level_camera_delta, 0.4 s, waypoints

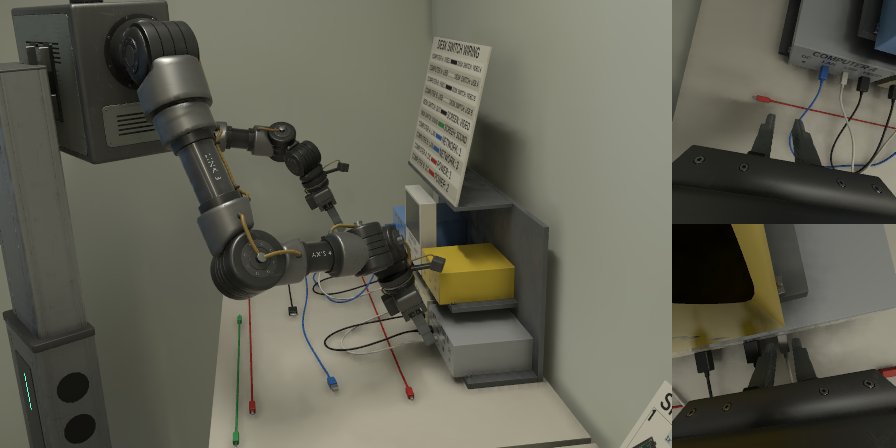R 150 640 1315, 42 91 5, 11 0 -99, 23. L -16 578 1864, 42 91 4, 11 0 -99, 25. Base. Camera 1486, -1 29 96, 100 5 0

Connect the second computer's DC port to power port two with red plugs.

R408450490500500499500 L500500500 B500500500
